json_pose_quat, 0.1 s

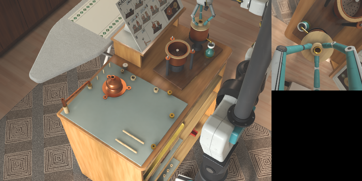R 454 -661 218, 1 0 -100, 100 7 1, 30, tips 0 -21 199, 19 11 199, -18 11 199. Base. Camera -146 678 1615, 37 -45 -81, -81 -58 -4
{"arm": {"position": [0.454, -0.661, 0.218], "rotation": [0.004, 0.681, 0.732, 0.005], "gripper": 0.030, "thumb": [0.000, -0.021, 0.199], "index": [0.019, 0.011, 0.199], "middle": [-0.018, 0.011, 0.199]}, "base": [0.000, 0.000, 0.000]}

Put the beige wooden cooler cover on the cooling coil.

{"arm": {"position": [0.454, -0.661, 0.211], "gripper": 0.016, "thumb": [0.000, -0.008, 0.195], "index": [-0.001, 0.000, 0.191], "middle": [0.001, 0.001, 0.192]}}
